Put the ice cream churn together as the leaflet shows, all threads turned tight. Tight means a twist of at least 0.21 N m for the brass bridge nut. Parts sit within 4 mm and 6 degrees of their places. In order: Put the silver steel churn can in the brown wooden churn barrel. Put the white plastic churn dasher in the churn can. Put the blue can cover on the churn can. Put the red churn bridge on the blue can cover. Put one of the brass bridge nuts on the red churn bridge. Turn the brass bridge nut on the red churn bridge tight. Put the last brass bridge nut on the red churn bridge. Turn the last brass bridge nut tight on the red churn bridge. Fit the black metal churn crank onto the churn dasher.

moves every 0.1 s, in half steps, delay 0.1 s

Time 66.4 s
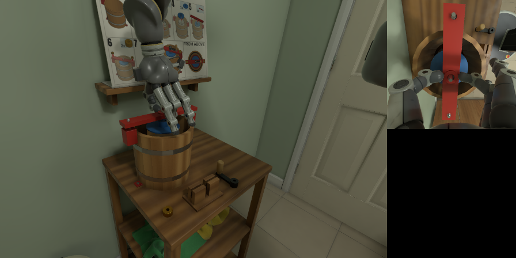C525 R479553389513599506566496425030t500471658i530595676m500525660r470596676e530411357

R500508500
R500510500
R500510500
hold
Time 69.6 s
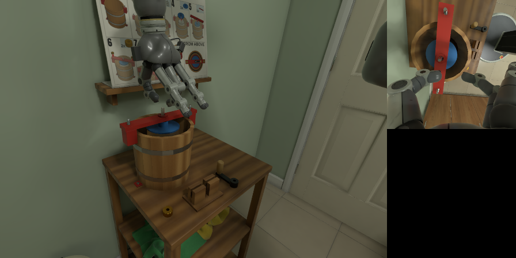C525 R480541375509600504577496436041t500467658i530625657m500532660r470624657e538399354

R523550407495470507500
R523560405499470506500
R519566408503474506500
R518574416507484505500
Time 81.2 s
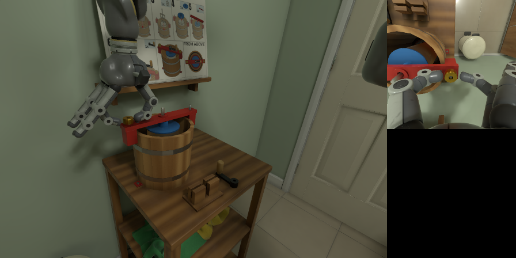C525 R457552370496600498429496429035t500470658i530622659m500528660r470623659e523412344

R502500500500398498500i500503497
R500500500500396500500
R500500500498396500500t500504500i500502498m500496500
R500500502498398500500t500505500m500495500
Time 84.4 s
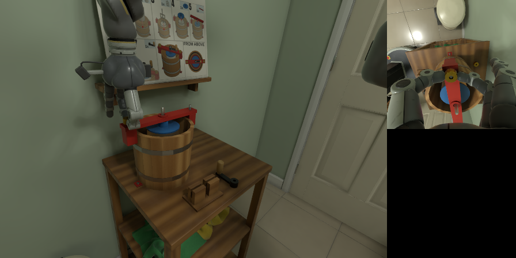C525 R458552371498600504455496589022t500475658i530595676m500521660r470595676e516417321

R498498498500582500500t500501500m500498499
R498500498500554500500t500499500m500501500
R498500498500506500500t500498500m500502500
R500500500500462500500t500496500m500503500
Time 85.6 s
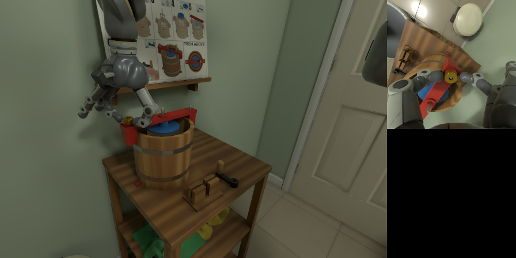C525 R457552370495600501401495512036t500469658i530623658m500528660r470623658e520412334

R500498500500398498500r500502498
R500500502500398498500r500503497e512502543
R500502500500398500500r500503497
R502502500498396500500r500505496
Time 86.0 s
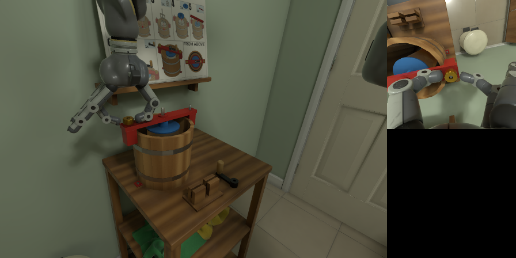C525 R457552370497600498416496446036t500469658i530624657m500528660r470621661e522412342

R502500500498396500500r500505496
R500500502500398500500i500500499
R500500500500398500500e507510529
R500500500500398500500t500504500i500501499m500496500
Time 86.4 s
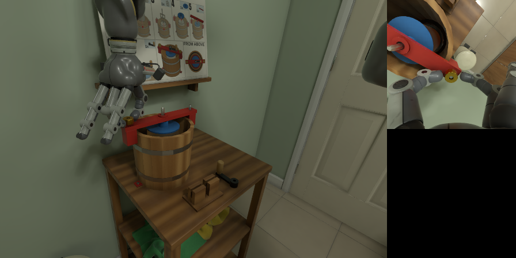C525 R457552370499600496481496402036t500469658i530623658m500528660r470624657e526413352

R500500500500398500500t500505500m500495500
R500500500500400500500m500495500
R500500500500418500500t500503500m500495500
R500498500500442500500t500503500m500495500
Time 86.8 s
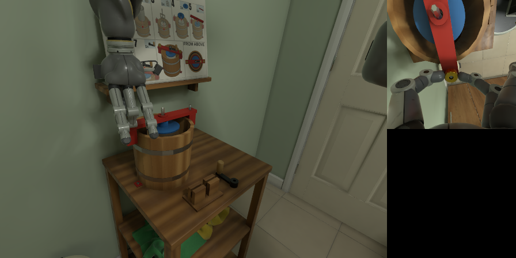C525 R458552370502600497555496417026t500474658i530625656m500524660r470625657e527416358

R500500500500472500500t500498500m500499500
R500500500500492500500t500500499i500498502m500497498r500498501
Rt500502498i500493506m500494497r500495504
Rt500504498i500493506m500491496r500493506
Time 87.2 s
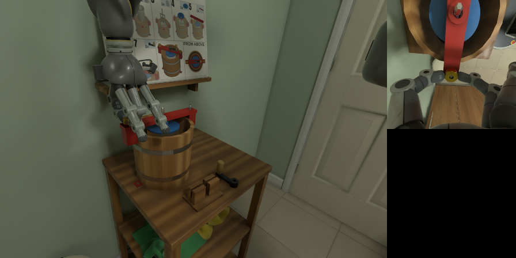C525 R457552370503600497570496429025t500474658i530624658m500522660r470623658e528417360

R502500502500506500500t500504498i500492506m500492496r500492506
R500498502500524500500t500505498i500492506m500491496r500492506
R500498502500546500500i500492506r500492506
R500498502500572500500i500492505r500492505
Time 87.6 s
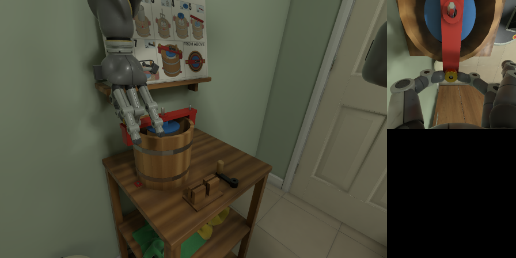C525 R457552370503600497561496421023t500475657i530614666m500521659r470614665e528416360

R500498502498594500500i500492505r500492505e491490473
R502498500498604500500i500492505r500492505
R502498500500606500500i500492505r500492505
R502498500500604500500i500492504r500492504
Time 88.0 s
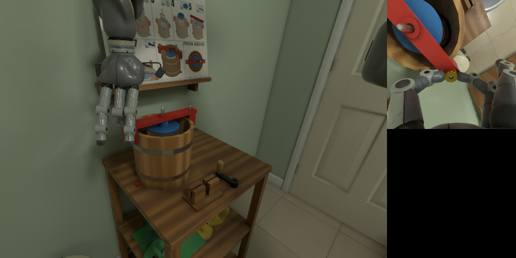C525 R457552370500600495494495400022t500475657i530604672m500521660r470604672e526414354

R502498500500604500500
R502498500500606500500i500496502r500495502
R502498500500606500500i500497501r500496502
R502498500500604500500e483496447
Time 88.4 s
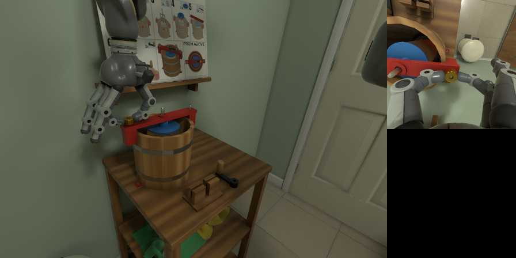C525 R457552370497600497424496436023t500475657i530597675m500521660r470597675e524413347

R502498498500604500500
R502498498500604500500
R502498498500604500500
R502498498500604500500
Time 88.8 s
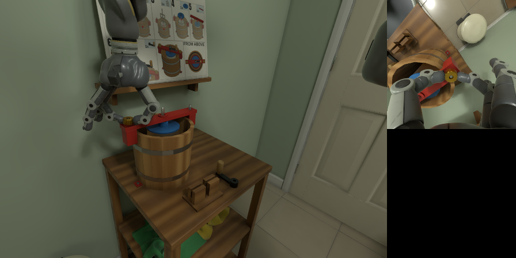C525 R457552371496600501402496520023t500475657i530595676m500521660r470594677e520413333

R500498498500604500500
R500498498500604500500
R500498498502604500500e482524439
R500498498502602500500
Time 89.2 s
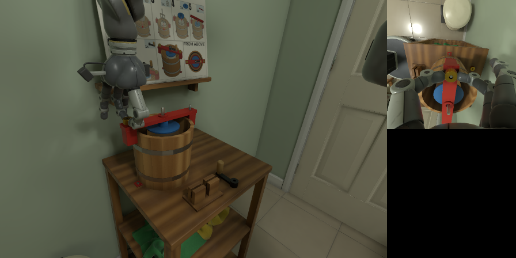C525 R458552371498600504447496585022t500475657i530595676m500521660r470594677e516417321

R498498498500598500500t500504498m500493497
R498498498500582500500t500501499m500498499
R498498498500554500500t500499500m500501500
R498498498500508500500t500498500m500502500
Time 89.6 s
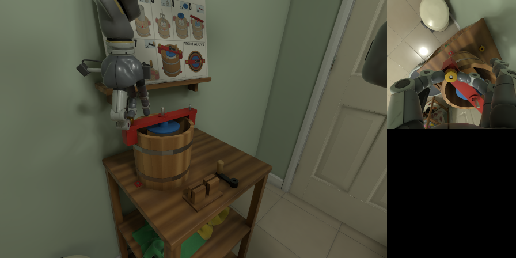C525 R458552370500600504502496600024t500474657i530595676m500521660r470594677e514421315

R500500500500464500500t500496500m500503499e503494506
R502500500500428500500t500495500m500503499
R502500500500404500500t500497500i500514493m500505500r500515492
R500498500500396500500i500520489r500520489
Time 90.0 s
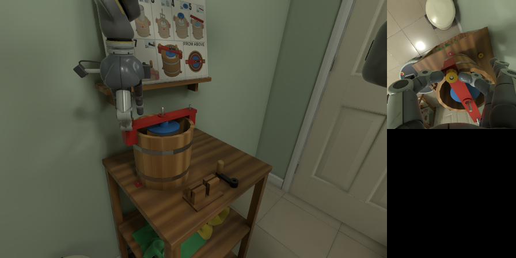C525 R457552370499600504468496595031t500471657i530595676m500525660r470595676e514420316

R502500502500396500500i500519488m500502500r500519488
R500500500500396500500i500515489r500515489
R500500500500396500500i500511492r500511491
R500498500500396500500i500507494r500508494
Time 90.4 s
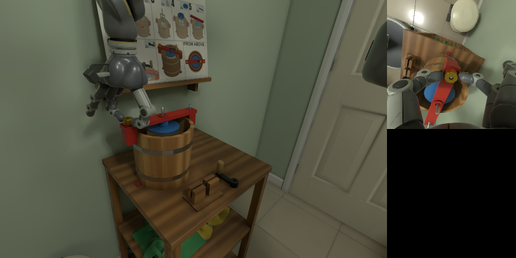C525 R457552370496600502409496542035t500470657i530619662m500528660r470618662e518414328

R502498500500398500500i500504497e515492549
R500498500498398500500r500502499
R500500500498396500500
R500500502500398500500
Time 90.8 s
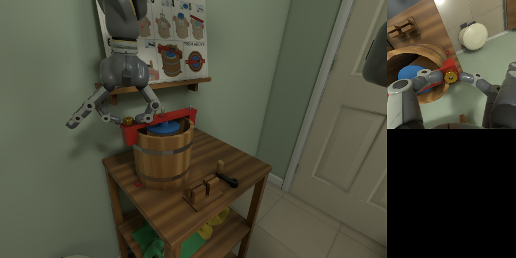C525 R457552370496600499407495463035t500470657i530625657m500528660r470624658e522412339

R502500500500398500500r500501499
R502500498500398500500r500502498e510508537
R500500500500396500500
R500500500500396498500
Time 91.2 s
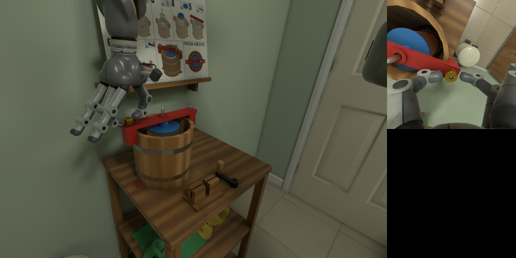C525 R457552370498600496462496408035t500470657i530625657m500528660r470623659e525413349

R500500502500398500500t500504500m500496500r500502498
R500500500500398500500t500505500m500495500
R502500500500402500500
R500500500500420500500t500503500m500495500e502510516
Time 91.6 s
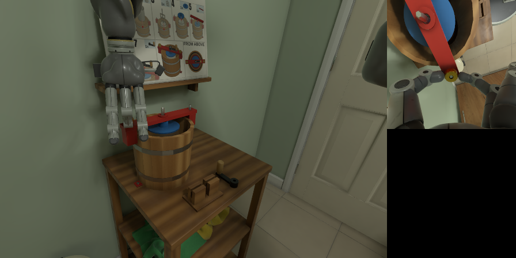C525 R457552370501600496540496408028t500473657i530625657m500524660r470622659e527415357

R500500500500442500500m500495500
R500500500500470500500t500499500m500499499r500502498
Rt500501499i500497502m500496498r500499500
Rt500503498i500493506m500493496r500496504
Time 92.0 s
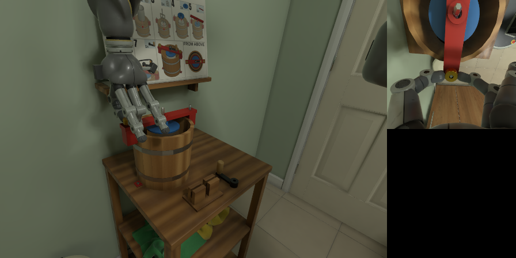C525 R458552370503600497570496429025t500474658i530624657m500523660r470621660e528416360

R500500500500500500500i500493506r500493505
Rt500505499i500492506m500491497r500493505
R500500502500504500500i500492506r500492506
R500498502500522500500i500492506r500492505
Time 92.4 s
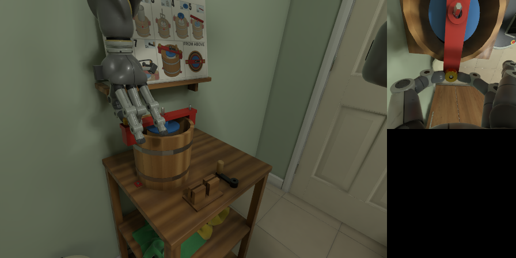C525 R458552370503600497569496428023t500475657i530614666m500521660r470612667e528416360

R500500502498546500500t500504498i500492505r500493504
R500500500498574500500i500492505m500491496r500497502
R500500502500594500500i500494504r500494503
R500500500500604500500i500493504r500495503
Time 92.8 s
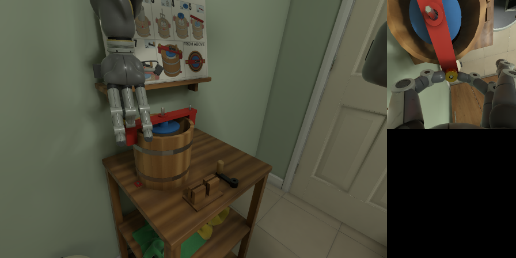C525 R457552370501600496533495406023t500475657i530605671m500521660r470606671e527416358

R502500500500604500500i500496502e488488463
R502500500500604500500r500497501
R502498500500604500500i500498501r500498501
R502498500500604500500
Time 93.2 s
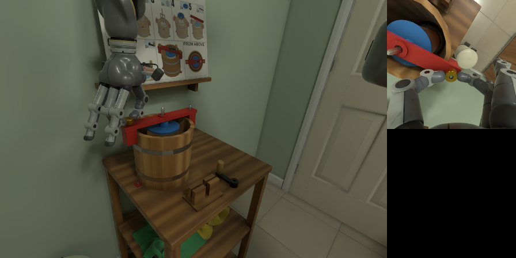C525 R457552370498600496455496411023t500475657i530601674m500521660r470599675e525413351

R502500500500604500500i500497501r500497501
R502500500500604500500r500498501
R502498498500602500500e483500447
R502498498500602500500i500497501r500498501
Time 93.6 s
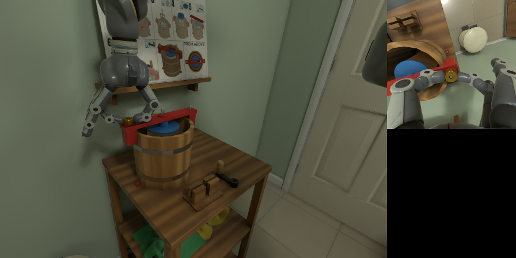C525 R457552370495600499404495471023t500475657i530597675m500521660r470597675e523412342

R502500498500604500500
R500500498500604500500
R500498498500604500500
R500498498500602500500e482520441
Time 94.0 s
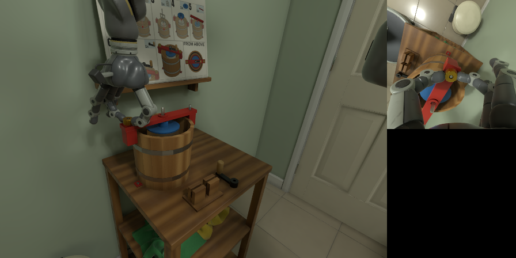C525 R457552371496600502413496549023t500475657i530595676m500521660r470596676e519413330

R500498498500602500500
R500498498500604500500
R498500498502600500500t500503499m500493498
R498498498502580500500t500501499m500498499
